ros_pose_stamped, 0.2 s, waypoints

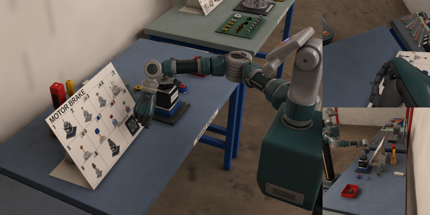R 613 -142 834, 13 -4 -99, -29 95 -8, 0, tips 18 36 106, 19 54 108, 7 44 66, -10 41 59, -21 41 54. Base. Camera -56 936 1803, 40 -72 -57, -88 -48 -2
pose: {position: {x: 0.6127, y: -0.1423, z: 0.8345}, orientation: {x: -0.150, y: 0.986, z: -0.030, w: 0.064}}
gripper: {position: 0.0000}
thumb: {thumb_x: 0.0181, thumb_y: 0.0355, thumb_z: 0.1058}
index: {index_x: 0.0193, index_y: 0.0542, index_z: 0.1079}
middle: {middle_x: 0.0065, middle_y: 0.0440, middle_z: 0.0664}
ring: {ring_x: -0.0103, ring_y: 0.0414, ring_z: 0.0590}
little: {little_x: -0.0215, little_y: 0.0410, little_z: 0.0536}
base: {forward: 0.0000, left: 0.0000, turn_left: 0.000}

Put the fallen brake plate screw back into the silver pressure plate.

pose: {position: {x: 0.6050, y: -0.1537, z: 0.8671}, orientation: {x: -0.104, y: 0.985, z: -0.053, w: 0.124}}
gripper: {position: 0.0003}
thumb: {thumb_x: 0.0177, thumb_y: 0.0377, thumb_z: 0.1046}
index: {index_x: 0.0198, index_y: 0.0512, index_z: 0.1060}
middle: {middle_x: 0.0065, middle_y: 0.0440, middle_z: 0.0669}
ring: {ring_x: -0.0105, ring_y: 0.0417, ring_z: 0.0587}
little: {little_x: -0.0211, little_y: 0.0406, little_z: 0.0540}
base: {forward: -0.0001, left: 0.0003, turn_left: 0.000}
